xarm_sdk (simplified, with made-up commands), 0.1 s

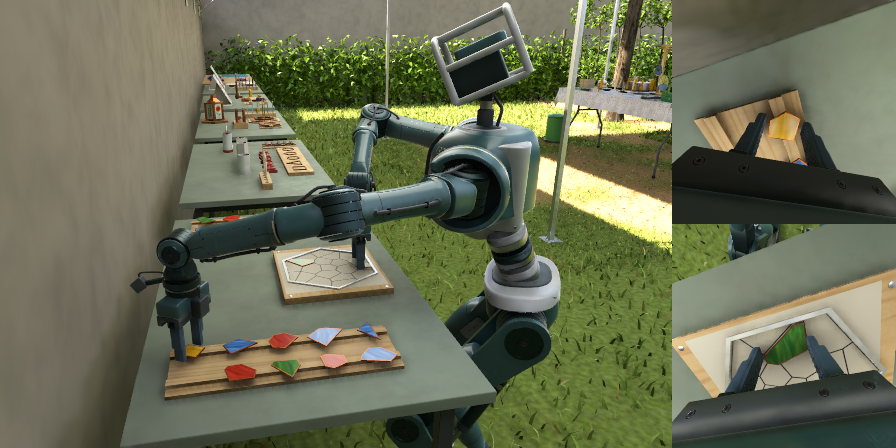R 324 47 835, -1 -1 -100, -43 90 0, 61. L 529 540 828, 1 0 -100, 0 -100 0, 49. Base. Camera -25 1299 1400, 29 -89 -34, -95 -31 -1
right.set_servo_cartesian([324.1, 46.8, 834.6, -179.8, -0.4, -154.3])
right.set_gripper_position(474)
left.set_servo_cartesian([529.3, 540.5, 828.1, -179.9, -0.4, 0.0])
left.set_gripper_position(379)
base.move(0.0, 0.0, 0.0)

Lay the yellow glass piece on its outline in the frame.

right.set_servo_cartesian([324.1, 46.8, 832.1, -179.8, -0.4, -154.3])
right.set_gripper_position(398)
left.set_servo_cartesian([529.3, 540.5, 828.2, -179.9, -0.4, 0.0])
left.set_gripper_position(224)
base.move(-0.2, -0.1, 0.0)
